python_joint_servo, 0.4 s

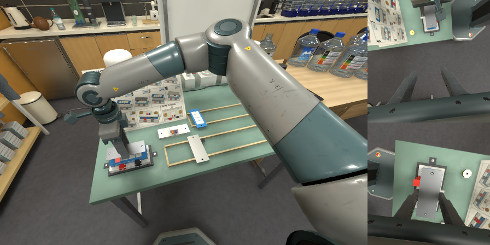R joints 104 -7 -102 95 -77 76 0, 467 172 883, 0 0 -100, 99 15 0, 55. L joints 133 65 -104 110 -64 107 -34, 472 403 1115, 0 0 -100, -99 -15 0, 66. Torso joints 607. Base. Camera 135 -8 1334, 70 -9 -71, -13 -99 0
right.servo_j([1.821, -0.114, -1.779, 1.663, -1.340, 1.319, -0.003])
right.gripper.move(0.055)
left.servo_j([2.326, 1.128, -1.815, 1.918, -1.116, 1.873, -0.594])
left.gripper.move(0.066)
torso.move(0.607)
base.move(0.000, 0.000, 0.000)

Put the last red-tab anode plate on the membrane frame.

right.servo_j([1.749, -0.123, -1.760, 1.517, -1.225, 1.393, -0.147])
right.gripper.move(0.044)
left.servo_j([2.325, 1.127, -1.815, 1.917, -1.116, 1.872, -0.595])
